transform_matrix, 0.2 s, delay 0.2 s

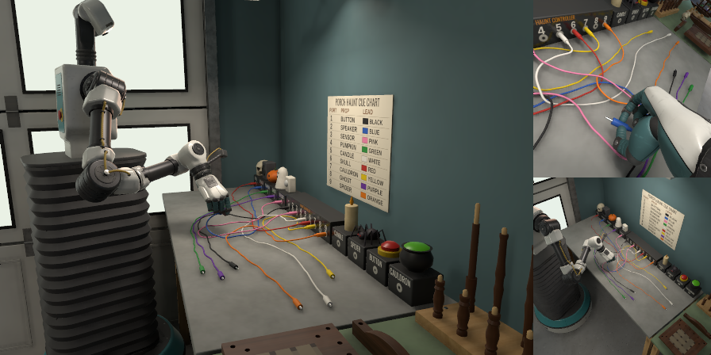R 300 -410 49, 20 13 -97, 6 -99 -12, 0, tips 17 34 107, 19 54 109, 7 45 62, -10 43 55, -22 42 50. Base. Camera -287 -1551 419, 55 82 -19, 83 -56 -2
matrix: 0.977 0.057 0.203 0.300 0.031 -0.991 0.130 -0.410 0.209 -0.121 -0.970 0.049; gripper: 0.000; thumb: 0.017 0.034 0.107; index: 0.019 0.054 0.109; middle: 0.007 0.045 0.062; ring: -0.010 0.043 0.055; little: -0.022 0.042 0.050
base: 0.000 0.000 0.000

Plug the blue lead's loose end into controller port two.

matrix: 0.978 0.057 0.202 0.300 0.031 -0.991 0.133 -0.414 0.208 -0.124 -0.970 0.046; thumb: 0.019 0.047 0.099; index: 0.022 0.039 0.099; middle: 0.007 0.044 0.063; ring: -0.010 0.044 0.055; little: -0.021 0.042 0.050
base: 0.006 0.019 0.000
